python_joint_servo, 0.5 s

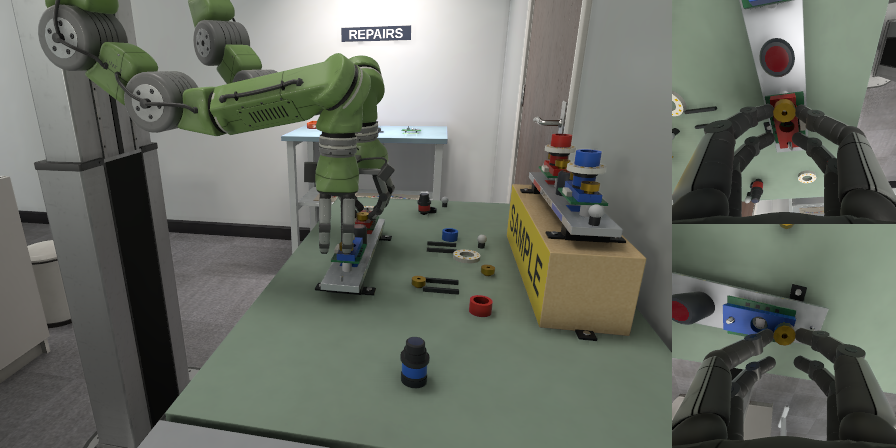R joints 3 -11 53 59 132 130 -153, 485 -220 84, -4 -1 -100, 24 -97 0, 22, tips 18 -18 147, 18 20 146, -18 19 146, -18 -18 146. L joints -32 18 21 62 126 130 154, 507 -31 85, 2 12 -99, -99 16 0, 22, tips 18 19 146, 18 -19 146, -18 -19 146, -18 18 147. Torso joints 814. Base. Camera 647 -929 366, -21 92 -33, 98 21 -2
right.servo_j([0.045, -0.193, 0.928, 1.027, 2.312, 2.262, -2.674])
right.gripper.move(0.022)
right.move_thumb(0.018, -0.018, 0.147)
right.move_index(0.018, 0.020, 0.146)
right.move_middle(-0.018, 0.019, 0.146)
right.move_ring(-0.018, -0.018, 0.146)
left.servo_j([-0.550, 0.314, 0.369, 1.081, 2.202, 2.272, 2.682])
left.gripper.move(0.022)
left.move_thumb(0.018, 0.019, 0.146)
left.move_index(0.018, -0.019, 0.146)
left.move_middle(-0.018, -0.019, 0.146)
left.move_ring(-0.018, 0.018, 0.147)
torso.move(0.814)
base.move(0.000, 0.000, 0.000)

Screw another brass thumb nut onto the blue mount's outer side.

right.servo_j([0.050, -0.097, 0.800, 1.080, 2.305, 2.368, -1.910])
right.gripper.move(0.003)
right.move_thumb(0.018, -0.005, 0.141)
right.move_index(0.018, 0.001, 0.139)
right.move_middle(-0.018, 0.001, 0.140)
right.move_ring(-0.018, 0.000, 0.139)
left.servo_j([-0.549, 0.247, 0.434, 1.093, 2.298, 2.128, 1.949])
left.gripper.move(0.003)
left.move_thumb(0.018, 0.006, 0.141)
left.move_index(0.018, 0.001, 0.138)
left.move_middle(-0.018, 0.000, 0.139)
left.move_ring(-0.018, 0.000, 0.139)
